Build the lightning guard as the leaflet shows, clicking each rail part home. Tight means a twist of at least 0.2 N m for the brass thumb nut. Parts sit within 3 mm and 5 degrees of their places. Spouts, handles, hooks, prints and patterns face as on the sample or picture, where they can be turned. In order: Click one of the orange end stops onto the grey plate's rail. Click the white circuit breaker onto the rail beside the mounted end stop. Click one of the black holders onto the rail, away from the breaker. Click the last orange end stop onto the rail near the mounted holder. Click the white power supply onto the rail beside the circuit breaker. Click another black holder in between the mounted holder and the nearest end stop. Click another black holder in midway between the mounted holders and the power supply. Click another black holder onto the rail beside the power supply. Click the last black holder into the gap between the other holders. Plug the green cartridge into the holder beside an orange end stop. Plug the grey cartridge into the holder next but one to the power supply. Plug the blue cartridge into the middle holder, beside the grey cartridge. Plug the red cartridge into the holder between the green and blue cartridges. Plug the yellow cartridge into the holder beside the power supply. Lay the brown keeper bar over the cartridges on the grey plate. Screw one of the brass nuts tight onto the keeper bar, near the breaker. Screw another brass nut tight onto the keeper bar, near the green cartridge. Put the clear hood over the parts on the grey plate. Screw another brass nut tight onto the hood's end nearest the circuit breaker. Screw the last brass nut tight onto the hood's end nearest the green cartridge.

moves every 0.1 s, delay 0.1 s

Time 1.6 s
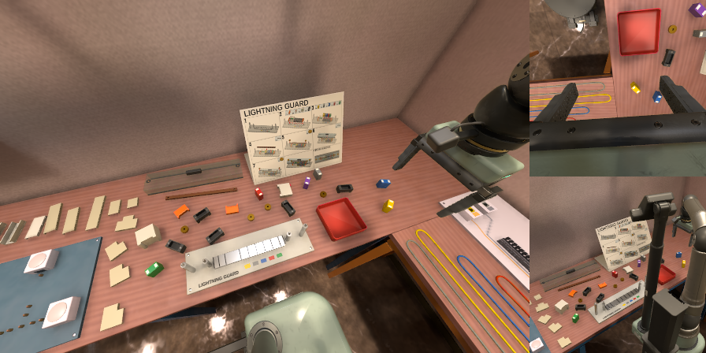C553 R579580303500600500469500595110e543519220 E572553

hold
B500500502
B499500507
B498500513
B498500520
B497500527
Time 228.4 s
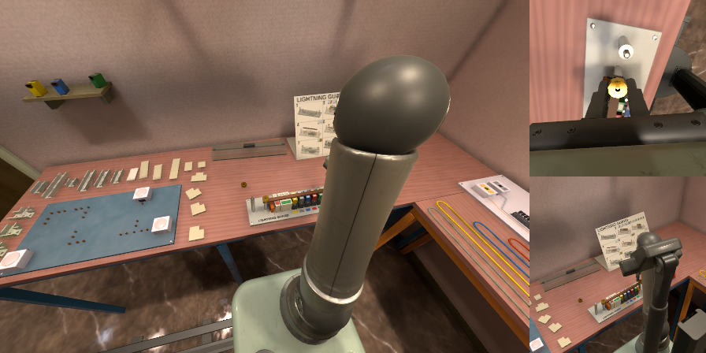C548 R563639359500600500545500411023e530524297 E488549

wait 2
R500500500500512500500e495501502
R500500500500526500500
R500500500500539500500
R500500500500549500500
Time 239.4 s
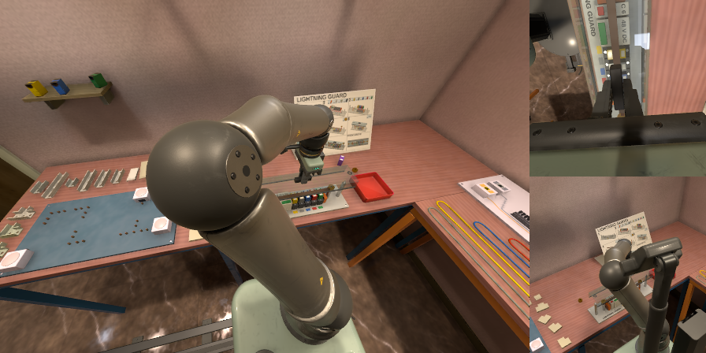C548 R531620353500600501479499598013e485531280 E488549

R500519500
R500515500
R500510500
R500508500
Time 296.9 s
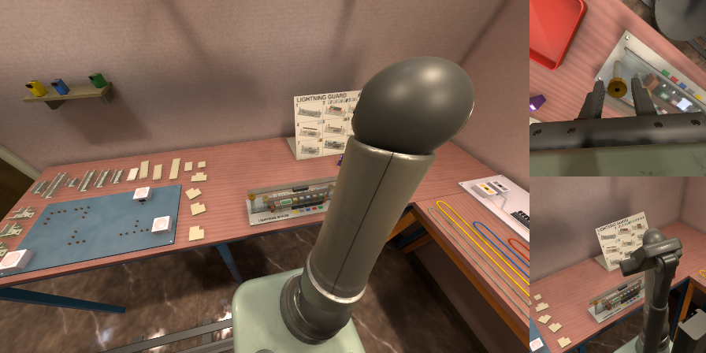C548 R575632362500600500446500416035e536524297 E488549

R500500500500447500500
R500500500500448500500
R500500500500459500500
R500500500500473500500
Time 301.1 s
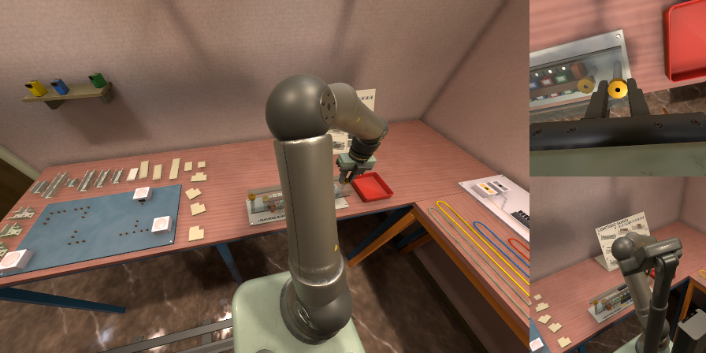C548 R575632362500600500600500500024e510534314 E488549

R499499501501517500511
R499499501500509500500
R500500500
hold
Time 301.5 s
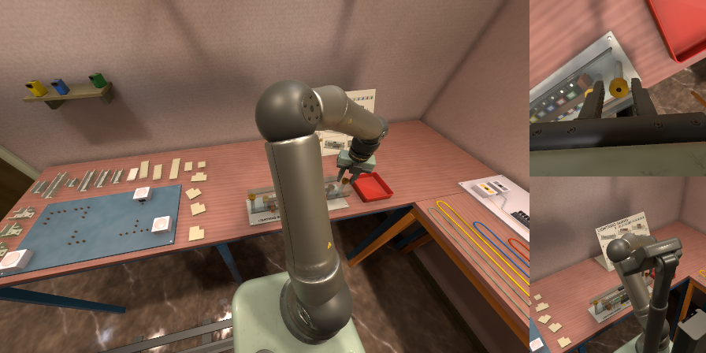C548 R575632362500600500596500471035e506536316 E488549

hold
hold
R500500499500477500500
R500500499500454500500
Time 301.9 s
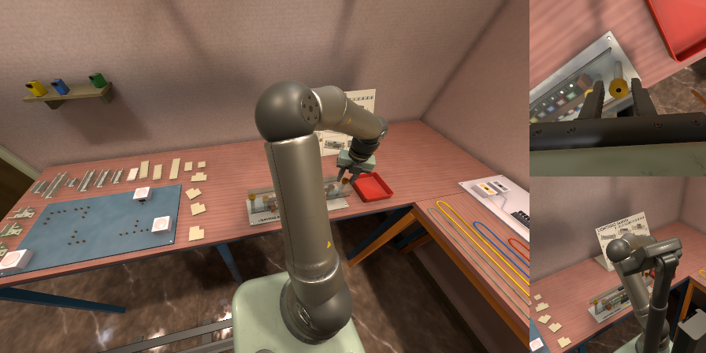C548 R575632362500600500597500476035e507537317 E488549

R501499500500447500500e520486484
R500500501500446500500
R500500500500446500500
R500500499500447500500
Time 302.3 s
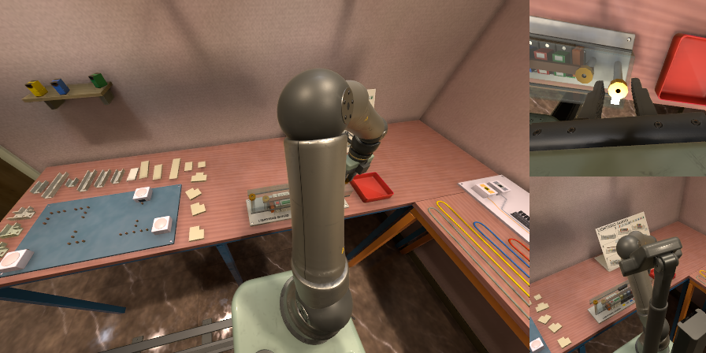C548 R575632362500600500585500553035e515531310 E488549

R500500500500447500500
R500499500500446501500
R500499500500446501500
R500500500500446500500
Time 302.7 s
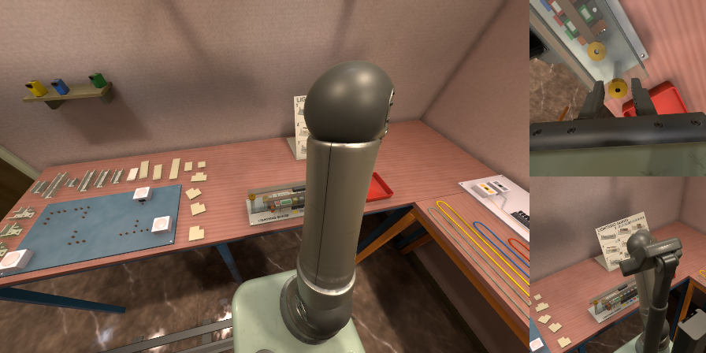C548 R575632362500600500519500598035e523527304 E488549

R500500500500447500500
R500500500500447500500
R500500500500446500500
R500500500500446500500
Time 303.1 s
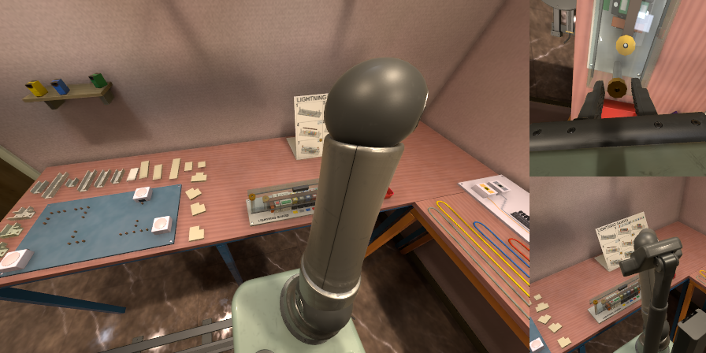C548 R575632362500600500441500581035e528526301 E488549

R500500500500446500500
R500500500500447500500
R500500500499447500500
R500500500500446500500
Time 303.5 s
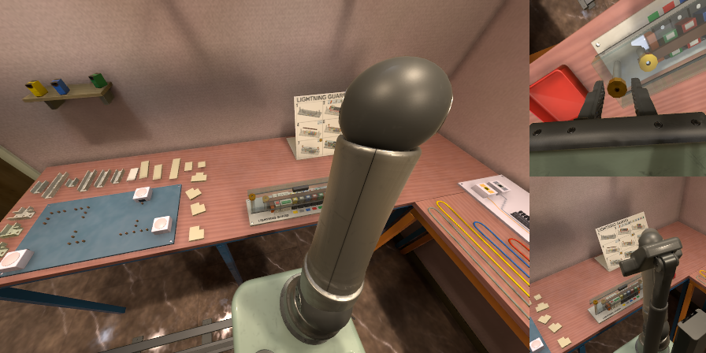C548 R575632362500600500401500513035e532525299 E488549

R500500500500446500500e503500498
R500500500500447500500
R500500501500446500500
R501500500500446500500
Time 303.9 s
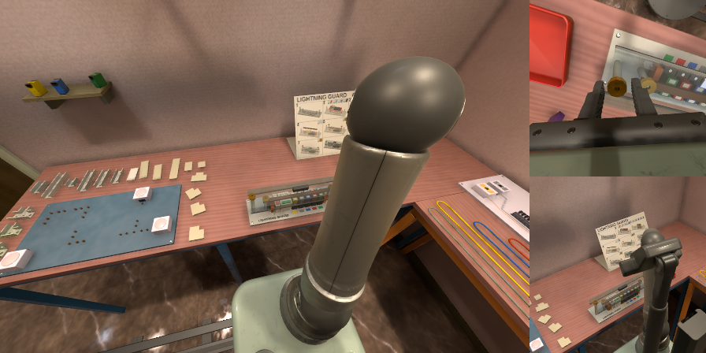C548 R575632362500600500423500436035e534525298 E488549

R500500500500446500500
R500500500500447500500
R500500499500447500500
R500500500500448500500
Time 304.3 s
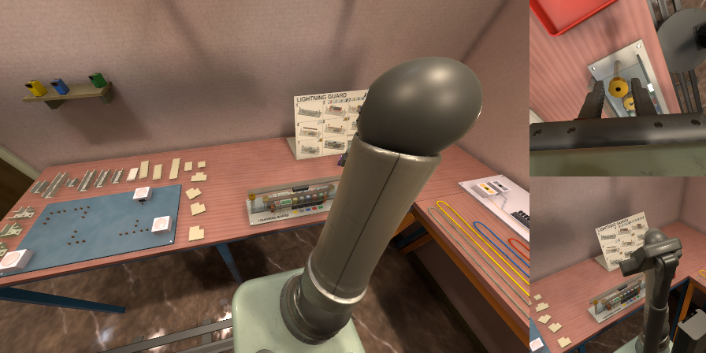C548 R575632362500600500494500400035e537524297 E488549

R500500500500459500500
R500500500500473500500
R500500500500486500500
hold
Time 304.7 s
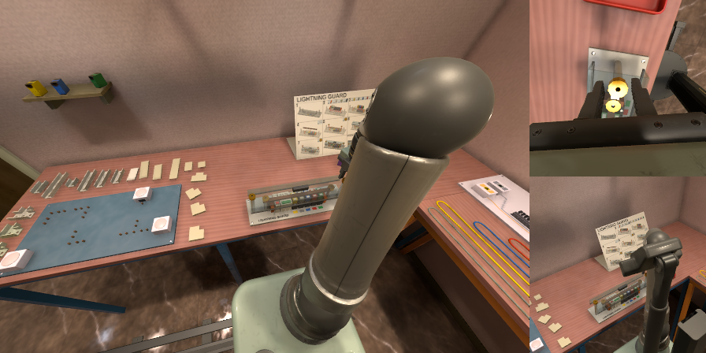C548 R575632362500600500544500410035e538524296 E488549

hold
R500500500500500500465
hold
hold
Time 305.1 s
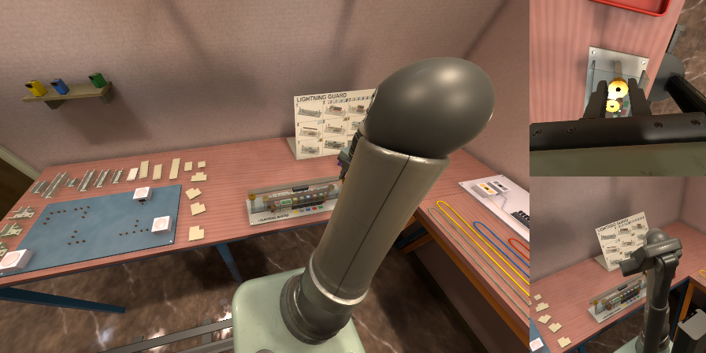C548 R575632362500600500548500412027e538524296 E488549

hold
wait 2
R500500501500512500500
R500500501500526500500
R500500501501539500500
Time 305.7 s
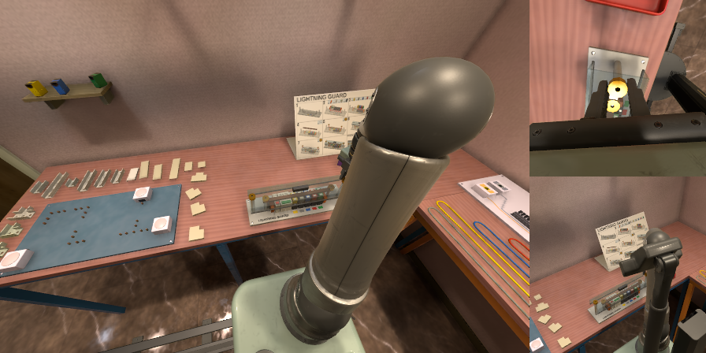C548 R575632362500600500542500409024e538524296 E488549

R500500501500548500500
R500500501500553500500
R500500501501554500500
R500500500500554500500
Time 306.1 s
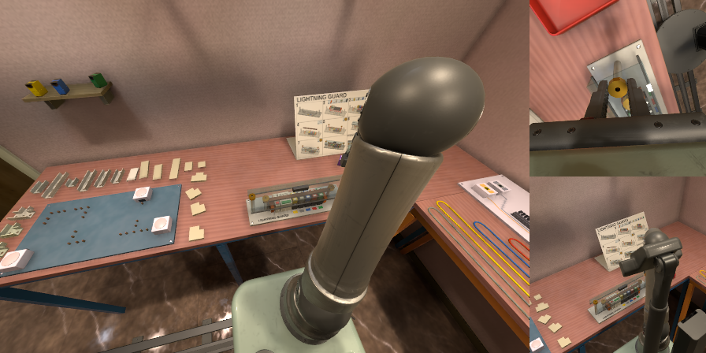C548 R575632362500600500475500403024e537524297 E488549

R500500500500554500500e491501504
R500500500500554499500
R500500500500554499500
R500500500500554500500
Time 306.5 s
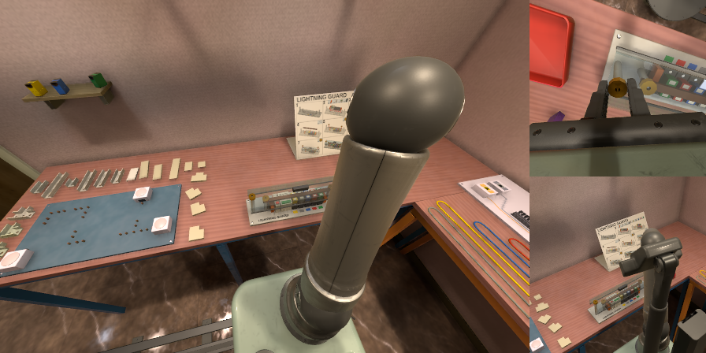C548 R575632362500600500412500452024e534525298 E488549

R500500500500554500500
R499500500500554500500
R499500500500554500500
R499500500500554500500
